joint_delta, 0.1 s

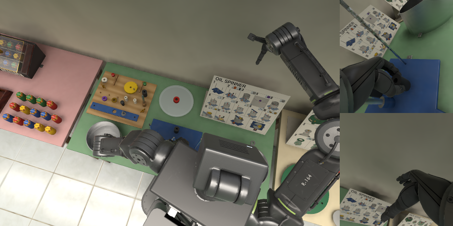R joints 133 4 -116 68 106 -69 60, 591 34 1417, 0 0 -100, 100 0 0, 81, tips 13 -10 103, 18 89 104, 3 90 105, -11 90 102, -24 88 86. L joints -19 45 -48 121 -14 -45 48, 242 125 868, -2 -3 -100, -91 42 0, 23, tips 13 -20 104, 20 -54 106, 5 -56 105, -9 -36 47, -19 -35 43. Torso joints 916. Base. Camera -22 98 2055, 32 16 -93, 51 -86 3

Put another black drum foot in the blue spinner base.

L501489499474494518502485t502479493i498510496m500509497r500500500l500500500 B500500500
